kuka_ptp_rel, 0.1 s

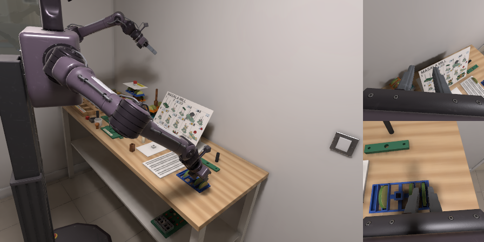R joints 58 60 -95 76 -16 -6 84, 606 -361 69, 59 16 -79, 27 -96 0, 17. L joints 109 76 -83 98 -63 3 98, 619 364 526, 75 -23 -62, -30 -96 0, 37. Torso joints 930. Base. Camera 49 -1041 721, 47 79 -40, 88 -47 10

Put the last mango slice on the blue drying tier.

R: PTP_REL {A1 0.45, A2 0.36, A3 0.43, A4 1.49, A5 -0.91, A6 -1.05, A7 0.38}
L: PTP_REL {A1 -0.02, A2 -0.04, A3 -0.02, A4 -0.07, A5 0.02, A6 0.00, A7 -0.03}
